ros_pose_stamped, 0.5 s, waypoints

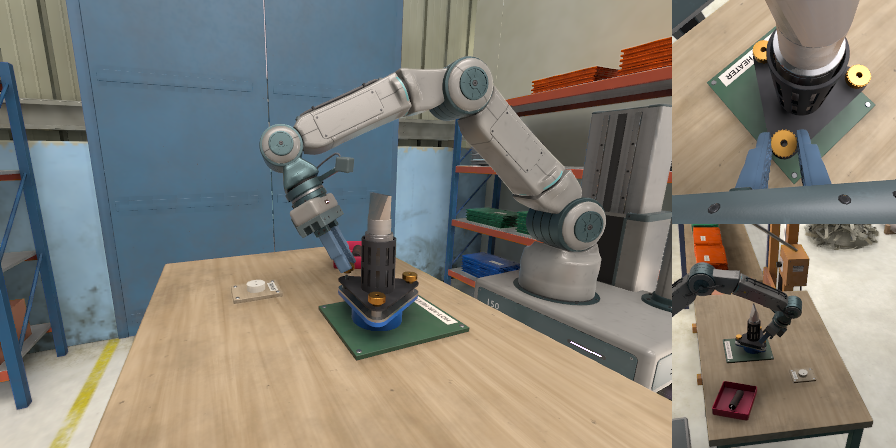R 570 -52 95, -39 33 -86, 64 77 0, 23. Camera 797 420 270, -39 -90 -20, -91 40 0
pose: {position: {x: 0.5704, y: -0.0524, z: 0.0950}, orientation: {x: -0.330, y: -0.906, z: -0.091, w: 0.249}}
gripper: {position: 0.0235}

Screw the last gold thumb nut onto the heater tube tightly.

pose: {position: {x: 0.5705, y: -0.0536, z: 0.0877}, orientation: {x: -0.396, y: -0.879, z: -0.109, w: 0.242}}
gripper: {position: 0.0178}
